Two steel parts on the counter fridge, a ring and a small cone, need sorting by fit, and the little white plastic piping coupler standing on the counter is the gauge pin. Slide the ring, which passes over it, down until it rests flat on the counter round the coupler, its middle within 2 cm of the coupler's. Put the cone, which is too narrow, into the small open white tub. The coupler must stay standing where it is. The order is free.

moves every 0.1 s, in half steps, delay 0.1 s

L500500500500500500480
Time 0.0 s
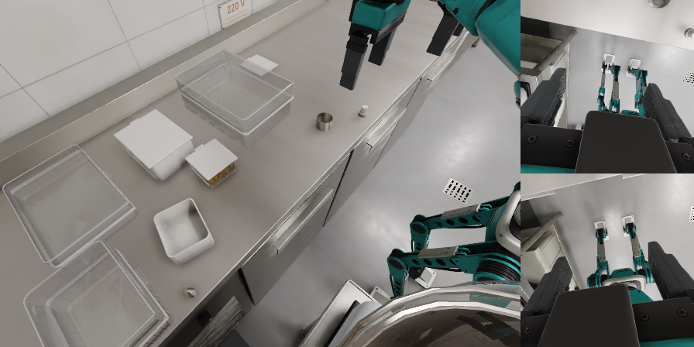C554 R596575388500600500568500573094e663533416 L546576362500600500568500573094e565533292

R505500504 L499508506
R513500508 L500520513
R526500518 L500538527
R539500529 L498556541
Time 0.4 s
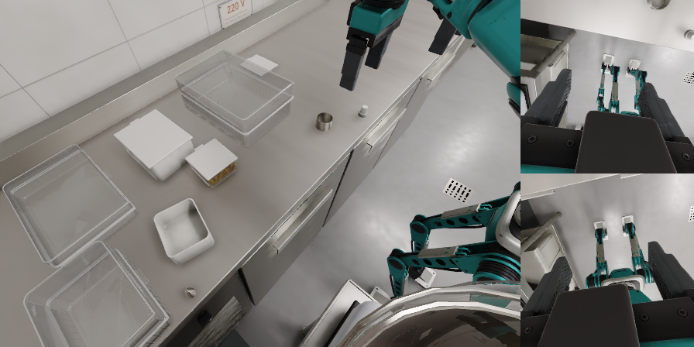C554 R598576389500600500568500573094e664533417 L546579364500600500568500573078e565534293

R552500536 L498572551
R559500539 L498578554
R561498542e562502534 L498580554e495526551
R561498542e564504530 L499580556e498528554
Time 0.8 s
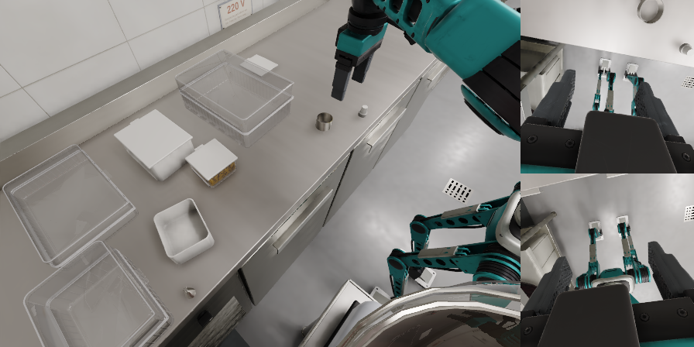C554 R610576397499600500568500573094e675534425 L546595376500600499568500573074e563540302

R556500538e556508526 L499580556e497536557
R547502533e548508521 L497580557e498540558
R535500524 L497582557
R524500515 L497580557
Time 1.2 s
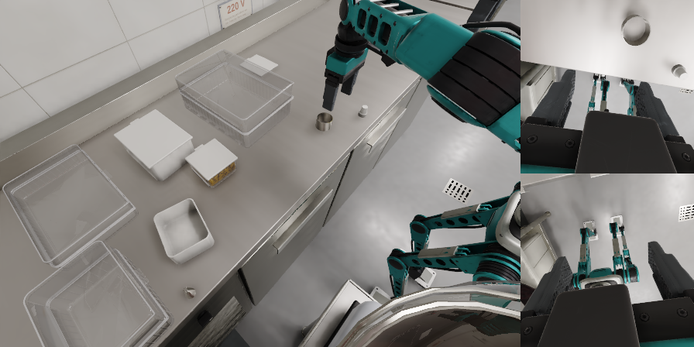C554 R621576405499600500568501573094e688535430 L546613388500600499568500573074e562547316

R512500509 L497576552
L497570547
L497554537
L499534526
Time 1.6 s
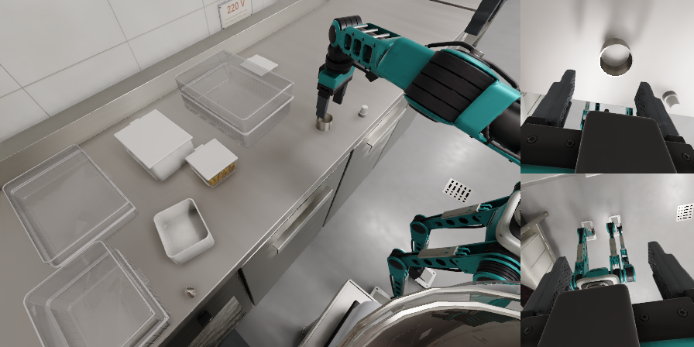C554 R624575407500600500568500573094e691536432 L545629399501600499568500573074e564559328

L500518513
hold
L500502500
L500500500
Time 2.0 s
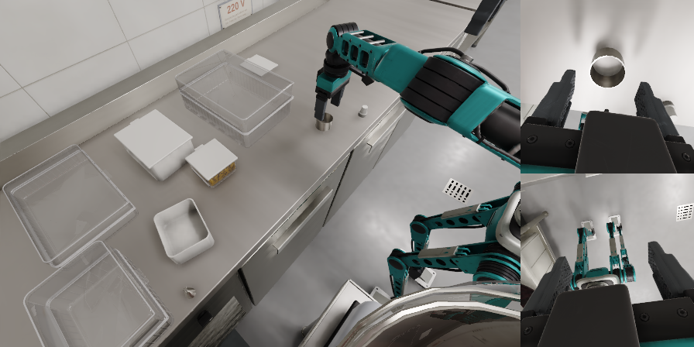C554 R623575407500600500568500573094e691536432 L545633402500600500568500573074e566564332

hold
L500506500
L500516500
L500530500
L500542500
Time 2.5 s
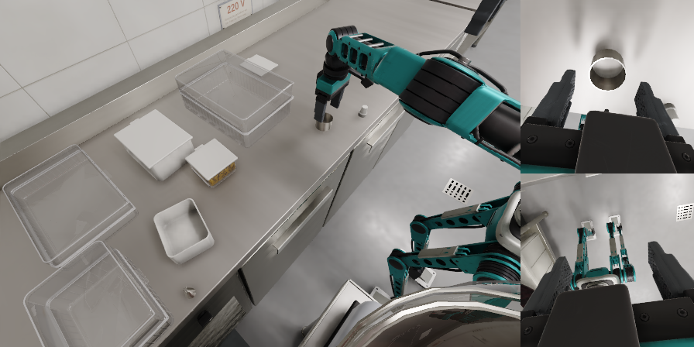C554 R623575407500600500568500573094e691536432 L545635402500600500568500573074e566564333

L500544500
L500538500500500500460
L500528500500500500460
L500516500501500502460
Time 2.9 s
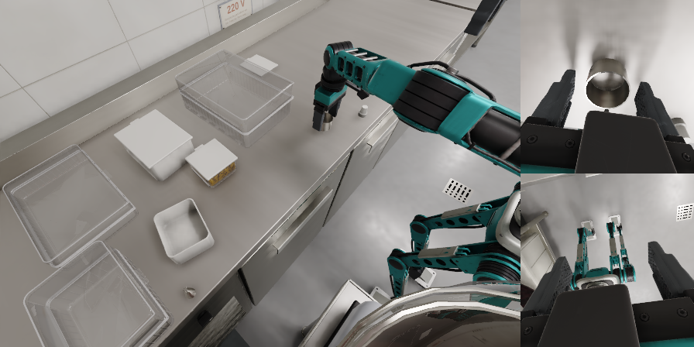C554 R623575407500600500568500573094e691536432 L545644402500600500568500573072e565569334

L501508502501500502460
L500504500500500500460
L500502500499500498460
L500500500500500500490
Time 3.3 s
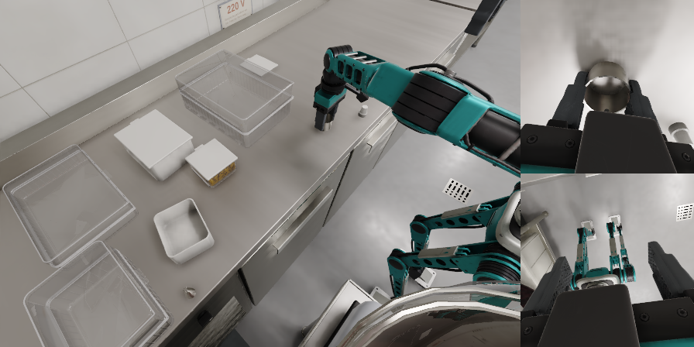C554 R624575407500600500568500573094e691536432 L545646402500600500568500573047e565570334

L500502500500500500490
L500500500500500500490
hold
hold
hold
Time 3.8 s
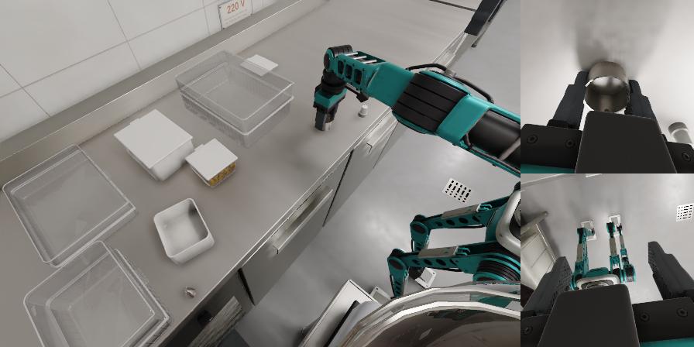C554 R623575407500600500568500573094e691536432 L545646402500600500568500573047e565570334

L500488500
L506472501
L518450507
L534438512
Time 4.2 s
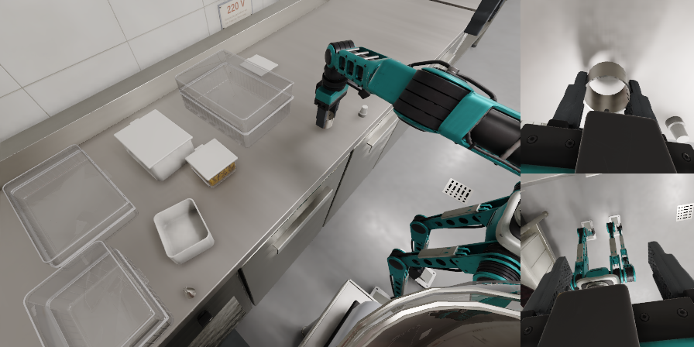C554 R623575407500600500568500573094e691536432 L546642402500600500568500573047e565569333

L557448520
L575466527
L585484531
L587496530
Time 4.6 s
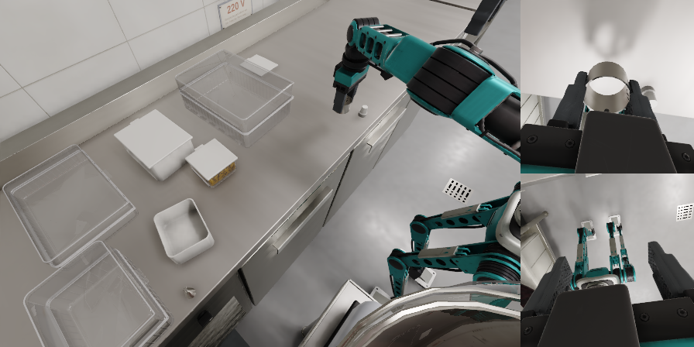C554 R623575407500600500568500573094e691536432 L560632407500600500568500573047e568562335

L580504528
L568506524
L550506517
L531506512
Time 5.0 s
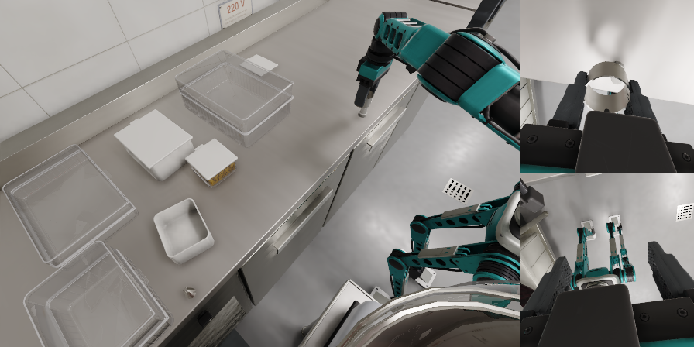C554 R623575407500600500568500573094e691536432 L577632413500600500568500573047e574560340

L514504505
hold
L500500500
hold
L500502500
L500512500
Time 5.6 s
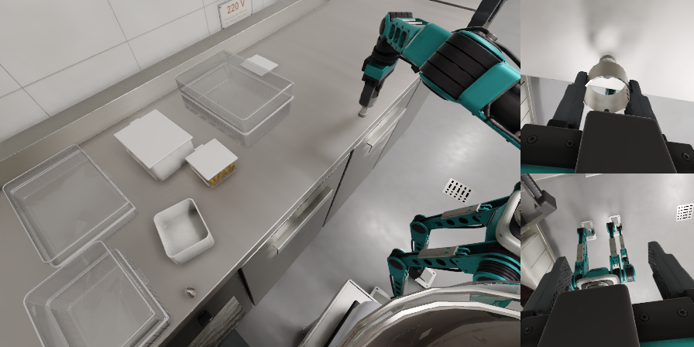C554 R623575407500600500568500573094e691536432 L579633414500600500568500573047e575561342

L500526500
L500538500
L498544501
L498540501
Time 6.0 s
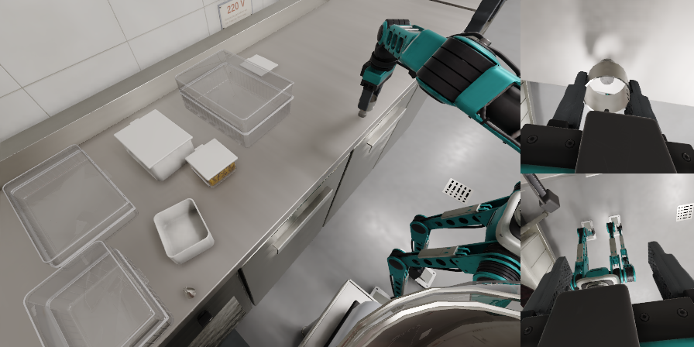C554 R623575407500600500568500573094e691536432 L579638414500600500568500573047e575563343

L500530500
L500520500
L500512500
hold
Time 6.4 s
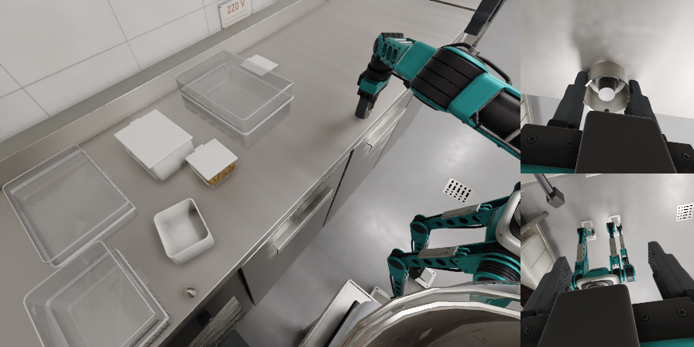C554 R623575407500600500568500573094e691536432 L579645414500600500568500573047e575567344

hold
L500502500500500500519
hold
L500500500
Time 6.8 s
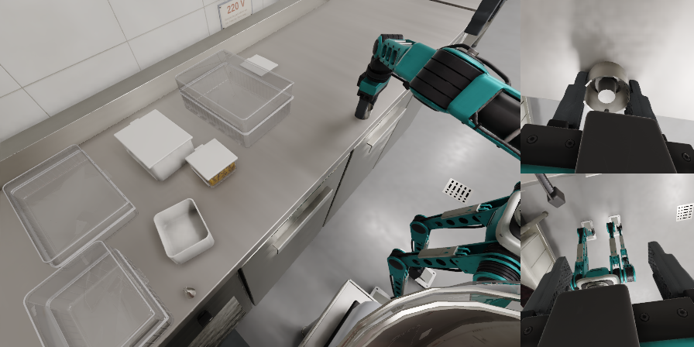C554 R623575407500600500568500573094e691536432 L579646414500600500568500573051e575568344

hold
hold
hold
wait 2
L499482498
